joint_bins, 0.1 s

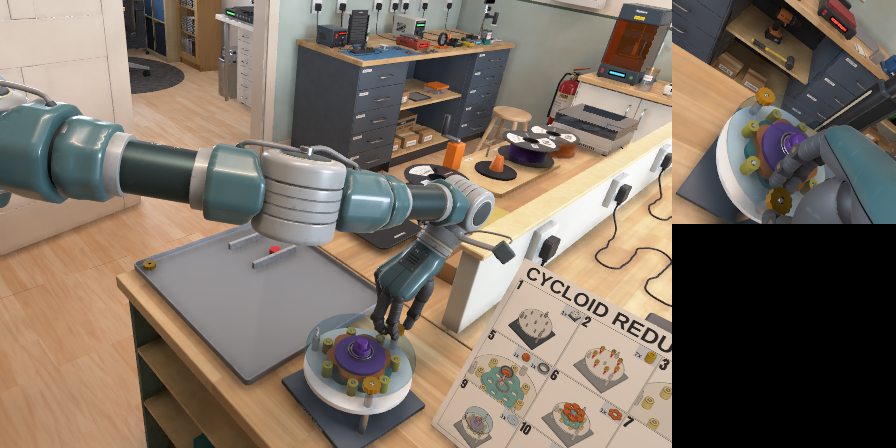R joints 85 49 -104 44 -78 112 3, 502 -464 121, 0 -1 -100, -99 15 0, 20, tips 16 29 124, 24 63 126, 6 67 126, -10 43 56, -22 42 51. Torso joints 774. Base. Camera -46 -775 659, 65 56 -51, 70 -70 12

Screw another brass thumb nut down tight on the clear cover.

131 131 124 142 117 125 112 63 128 128 128 128 129 128 128 129 128 128 128 128 128 128 128 128 128 128 128
